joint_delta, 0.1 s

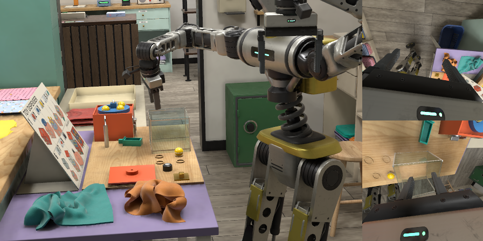R joints 81 87 -84 123 -96 106 45, 284 -415 184, -21 -23 -95, -13 -96 26, 45. L joints 169 66 -139 92 -63 115 -103, 339 420 444, 0 0 -100, 84 -54 0, 110. Torso joints 473. Base. Camera 1163 1461 697, -45 -85 -27, -88 47 -4

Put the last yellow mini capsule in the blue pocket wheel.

R512425479537525538429500 B500500500
